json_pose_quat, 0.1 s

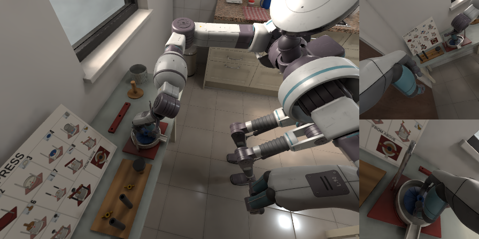R 745 170 29, -3 -1 -100, 94 -35 -2, 10, tips 25 36 133, 27 77 135, 9 56 79. L 386 543 331, 0 0 -100, -100 0 0, 28, tips 21 -34 153, 30 -82 155, 6 -82 154. Base. Camera 587 640 715, -1 -64 -77, -100 -2 2
{"right": {"position": [0.745, 0.170, 0.029], "rotation": [0.004, -0.821, -0.570, 0.014], "gripper": 0.010, "thumb": [0.025, 0.036, 0.133], "index": [0.027, 0.077, 0.135], "middle": [0.009, 0.056, 0.079]}, "left": {"position": [0.386, 0.543, 0.331], "rotation": [0.000, 0.707, -0.707, 0.000], "gripper": 0.028, "thumb": [0.021, -0.034, 0.153], "index": [0.030, -0.082, 0.155], "middle": [0.006, -0.082, 0.154]}, "base": [0.000, 0.000, 0.000]}

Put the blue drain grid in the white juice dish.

{"right": {"position": [0.745, 0.170, 0.026], "rotation": [0.004, -0.821, -0.570, 0.013], "gripper": 0.000, "thumb": [0.026, 0.041, 0.131], "index": [0.027, 0.073, 0.133]}, "left": {"position": [0.385, 0.543, 0.331], "thumb": [0.022, -0.034, 0.153]}}
